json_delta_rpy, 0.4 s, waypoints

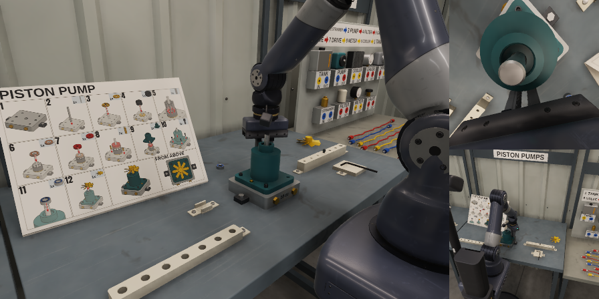R 451 -36 56, 0 0 -100, 53 85 0, 14. Base. Camera -19 519 352, 70 -62 -34, -66 -75 1

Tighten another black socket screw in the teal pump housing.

{"arm": {"position": {"x": 1.1, "y": 2.5, "z": -0.3}, "rotation": {"roll": 0.0, "pitch": 0.1, "yaw": 33.6}}, "base": {"forward": 0.0, "left": 0.1, "turn_left": 0.0}}
